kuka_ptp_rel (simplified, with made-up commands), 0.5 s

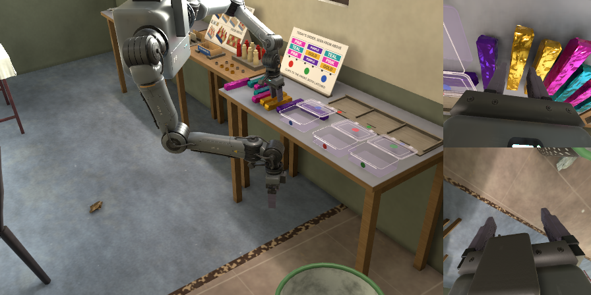R joints 8 -1 -6 79 8 -87 -2, 474 -210 752, 0 0 -100, 0 -100 0, 94. L joints 68 70 -101 102 -57 -23 163, 403 441 855, 12 12 -99, -71 71 1, 42. Torso joints 499. Base. Camera 655 -1558 1857, -23 81 -54, 97 23 -6

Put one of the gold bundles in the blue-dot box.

L: PTP_REL {A1 -1.83, A2 -0.88, A3 -0.30, A4 -2.51, A5 3.28, A6 0.21, A7 -1.46}
